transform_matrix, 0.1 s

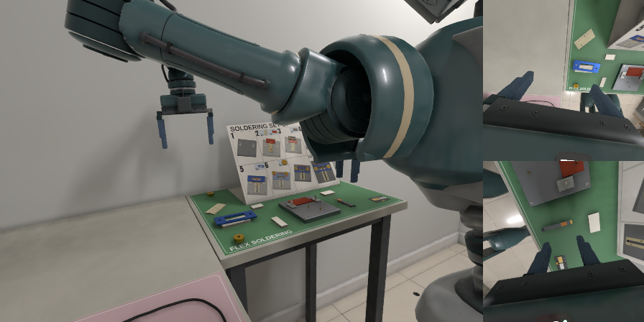R 374 -47 939, 1 2 -100, 99 11 1, 50. L 388 438 1092, 0 0 -100, 0 -100 0, 110. Base. Camera -232 440 1161, 95 -22 -21, -24 -97 -6
right matrix: -0.114 0.993 0.007 0.374 0.993 0.114 0.015 -0.047 0.014 0.009 -1.000 0.939; gripper: 0.050
left matrix: 1.000 0.000 0.000 0.388 0.000 -1.000 -0.001 0.438 0.000 0.001 -1.000 1.092; gripper: 0.110
base: 0.000 0.000 0.000

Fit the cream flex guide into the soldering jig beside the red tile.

right matrix: -0.088 0.996 0.002 0.363 0.996 0.088 0.004 -0.106 0.004 0.002 -1.000 0.949
left matrix: 1.000 0.000 0.000 0.388 0.000 -1.000 0.000 0.437 0.000 0.000 -1.000 1.092
